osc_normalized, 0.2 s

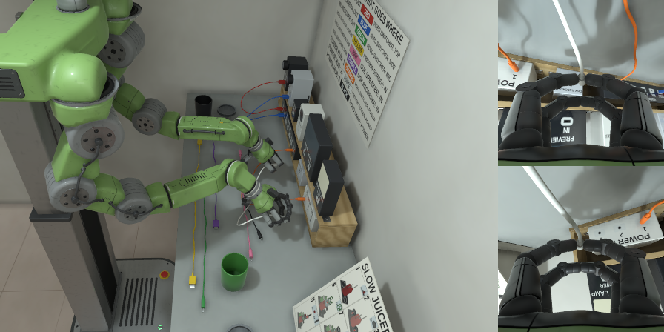R 597 -94 98, 74 -14 -65, 30 94 14, 6, tips 19 -11 131, 18 10 130, -18 5 129, -18 -6 129. L 595 166 97, 60 20 -77, -31 95 0, 6, tips 19 12 130, 18 -10 130, -18 -5 129, -18 5 129. Base. Camera 317 -893 1070, 12 73 -68, 99 -8 9

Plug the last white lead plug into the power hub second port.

[0.085, 0.220, -0.141, 0.035, -0.052, 0.195, 1.00, 0.000, 0.000, 0.000, 0.000, 0.000, 0.000, 0.000, 0.000, 0.000, 0.000, 0.000, 0.000, 0.051, 0.021, -0.064, 0.006, -0.010, -0.106, 1.00, 0.000, 0.000, 0.000, 0.000, 0.000, 0.000, 0.000, 0.000, 0.000, 0.000, 0.000, 0.000, 0.000, 0.000, 0.000]
